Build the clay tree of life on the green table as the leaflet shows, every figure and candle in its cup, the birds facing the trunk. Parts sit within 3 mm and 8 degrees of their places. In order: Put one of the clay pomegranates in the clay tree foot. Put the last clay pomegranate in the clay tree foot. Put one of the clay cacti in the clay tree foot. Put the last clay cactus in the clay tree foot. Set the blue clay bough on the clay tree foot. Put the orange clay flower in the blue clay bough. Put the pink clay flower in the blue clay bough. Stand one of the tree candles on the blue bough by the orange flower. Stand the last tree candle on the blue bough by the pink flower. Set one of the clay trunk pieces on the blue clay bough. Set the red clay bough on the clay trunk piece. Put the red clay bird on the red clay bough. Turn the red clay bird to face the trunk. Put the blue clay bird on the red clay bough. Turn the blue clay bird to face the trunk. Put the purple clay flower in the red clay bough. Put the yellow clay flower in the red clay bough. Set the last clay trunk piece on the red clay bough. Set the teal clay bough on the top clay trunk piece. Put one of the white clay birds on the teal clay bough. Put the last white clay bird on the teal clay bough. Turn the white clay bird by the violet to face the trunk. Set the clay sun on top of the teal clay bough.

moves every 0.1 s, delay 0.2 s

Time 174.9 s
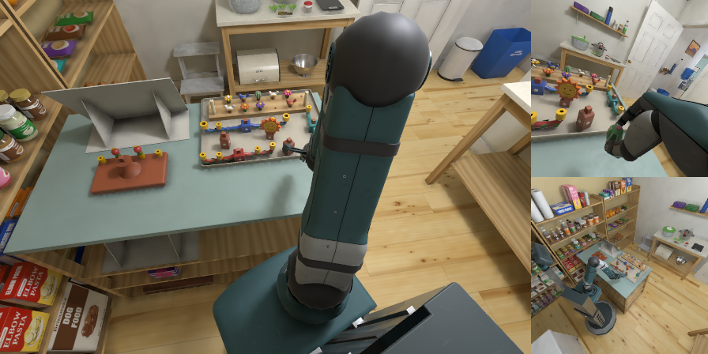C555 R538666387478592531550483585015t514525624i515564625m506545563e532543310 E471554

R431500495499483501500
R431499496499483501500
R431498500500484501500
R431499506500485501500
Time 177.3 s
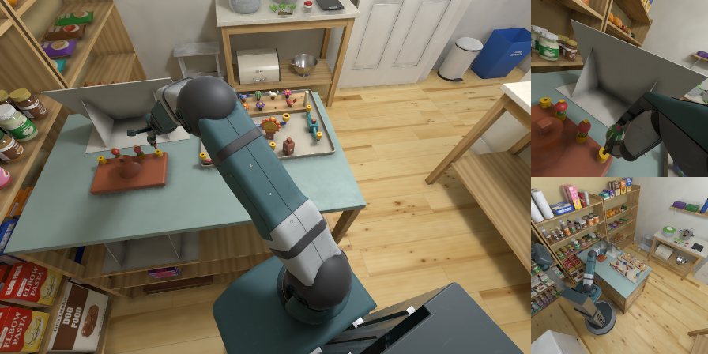C555 R401668405463593499467488593015t514525624i515564625m506545563e481571328 E471554

R500501500
hold
hold
hold
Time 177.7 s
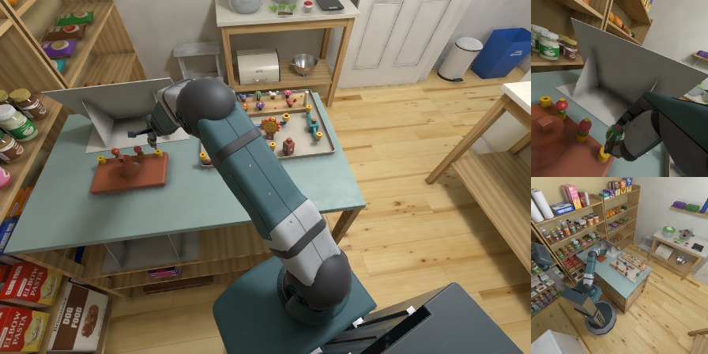C555 R400669405462593499467488593015t514525624i515564625m506545563e480572328 E471554

R501502499
R501505497501499500500
R501506498
R500505500500500500500
R499505502
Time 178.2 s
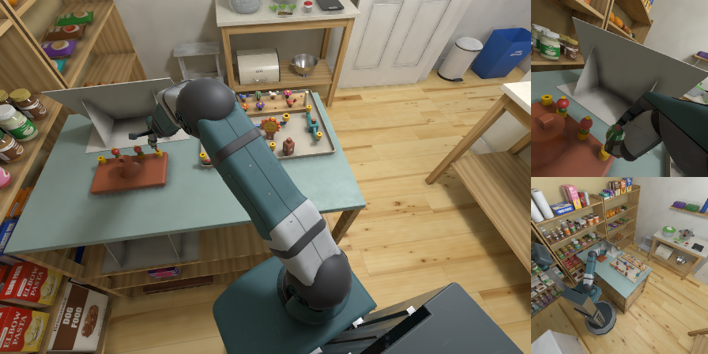C555 R401670405462593499466487593015t514525624i515564625m506545563e480572328 E471554

R499505503
R500505502
R501504500
R500503500
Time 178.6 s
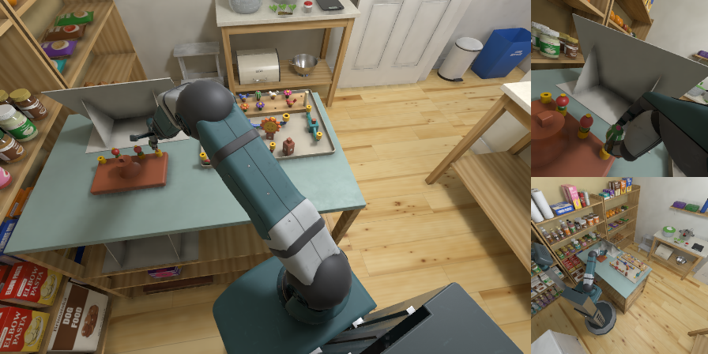C555 R400672405462593499466487593015t514525624i515564625m506545563e480574329 E471554

R500503500
hold
hold
hold
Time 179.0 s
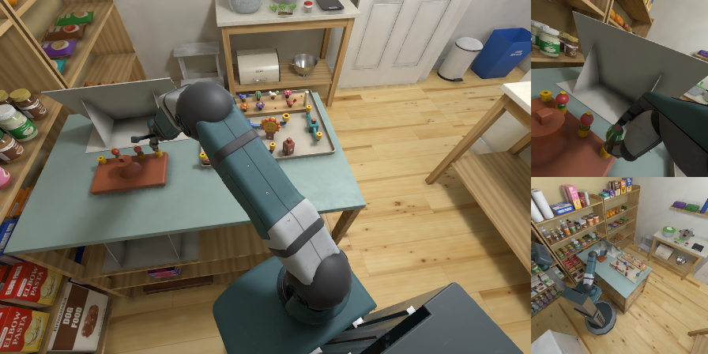C555 R400674405462593499466487593015t514525624i515564625m506545563e479575329 E471554

R500503500
R500506500
R500506500
R500504500
R500502500
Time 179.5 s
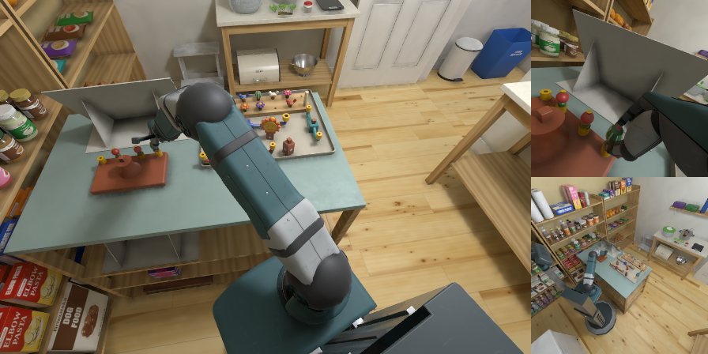C555 R400675405462593499466487593015t514525624i515564625m506545563e479575330 E471554

hold
hold
hold
Rt501504499i501496499
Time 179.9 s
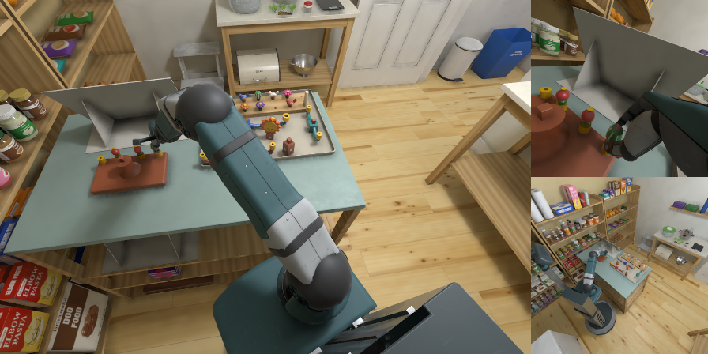C555 R400676405462593499466487593015t514525624i515564625m506545563e478576330 E471554

Rt501500500i500499500
Rt500498500i500502500
Rt500496500i500504500
Rt500490500i500513500m500500502
Rm500499505
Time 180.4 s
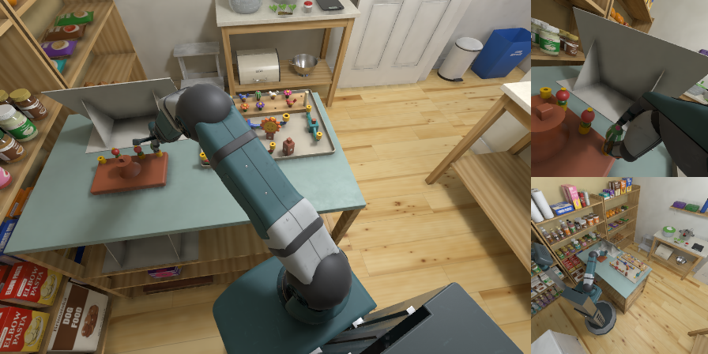C555 R400676405462593499466487593017t515523624i515566626m506545563e478576330 E471554

Rt500496500i500508500m500500506
Rm500500506
Rm500500506
hold
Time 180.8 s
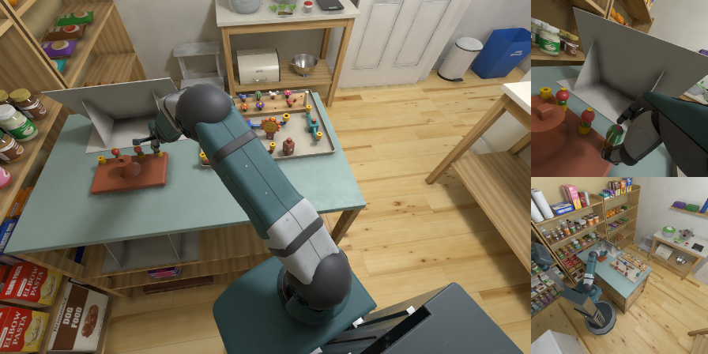C555 R400676405462593499466487593030t515515624i515578626m506544568e478576330 E471554

R501495500
R501487500m500500501
R507480502500501500500
R517478506500504501500
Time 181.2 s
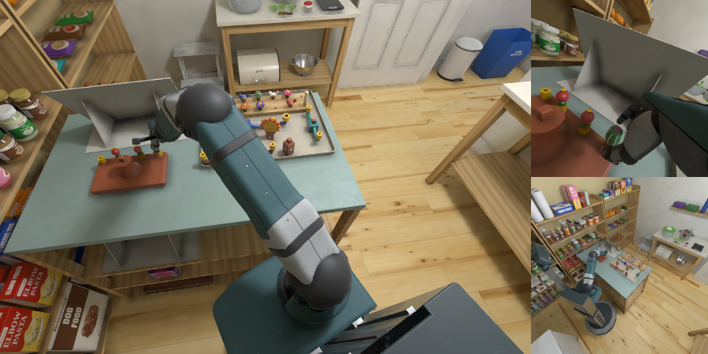C555 R400676405462593499466487593029t515516624i515577626m506544573e479576330 E471554

R530483512500507503500m500500501
R541490517500509504500
R549497520500511504500
R551500521500511504500
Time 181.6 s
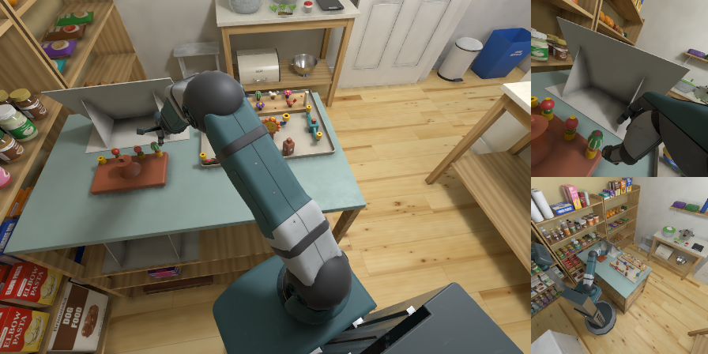C555 R409667409460591502473486595029t515516624i515577626m506544574e484570329 E471554

R551502522501512504500
R551503523501512504500
R551504524501512504500
R550504525501512504500
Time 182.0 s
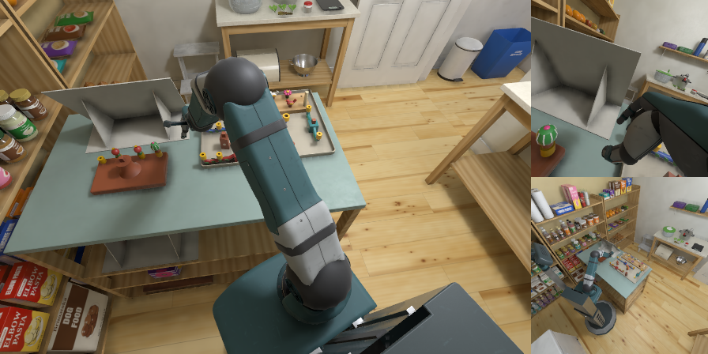C555 R430667418455589510491484598029t515516624i515578626m506544574e492565331 E471554

R549504528501512504500
R548504530501512504500
R546504533501511504500
R544504534502511504500
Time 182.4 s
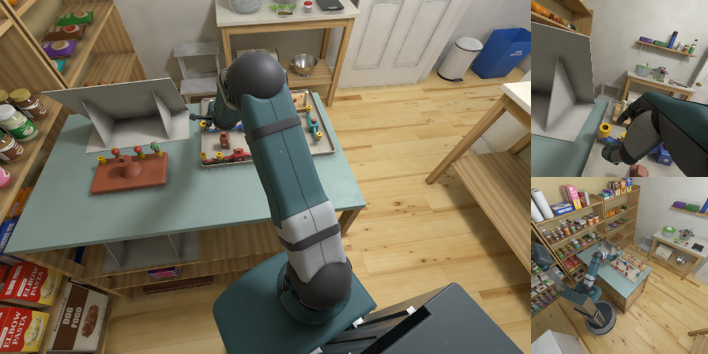C555 R450669429452585519509483598029t515516624i515578626m506544574e500566335 E471554

R543504536502511504500
R541503538502510504500
R539503540502510504500
R538504541502509504500
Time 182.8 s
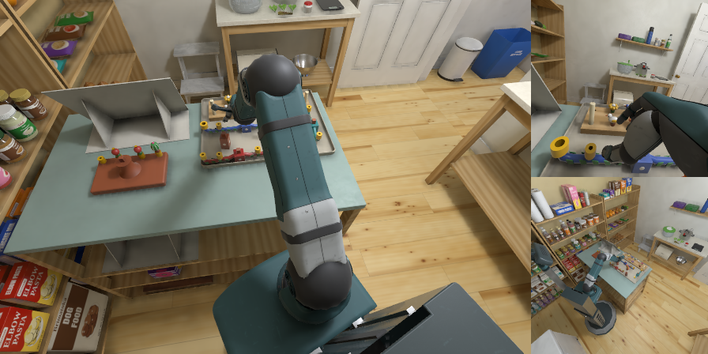C555 R468670444450582529526482595029t515516624i515578626m506544574e506570342 E471554

R537504542502509503500
R536503543502508503500
R535503543502508503500
R535503542503508504500
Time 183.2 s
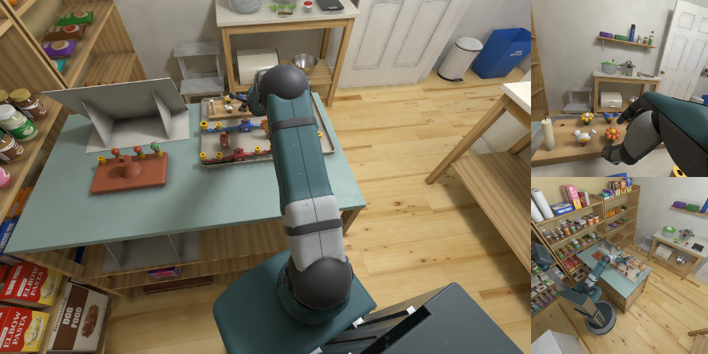C555 R482671462450579537539482590029t515516624i515578626m506544574e512579349 E471554

R533504538503507504500
R528504533503506503500
R522503526502504502500
R516503519501503501500
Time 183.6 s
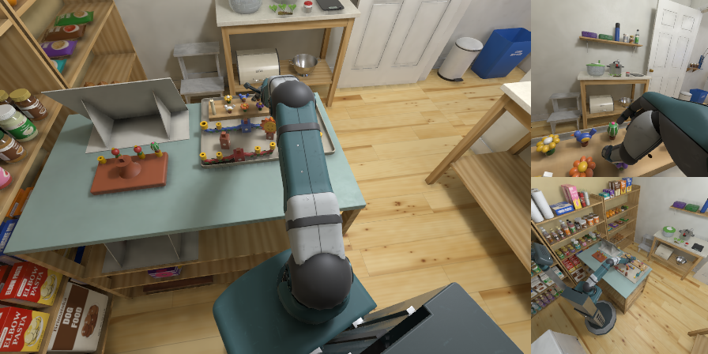C555 R494673477451575544548482586029t515516624i515578626m506544574e518591356 E471554

R510503512501502501500
R506504506
R503504502
hold
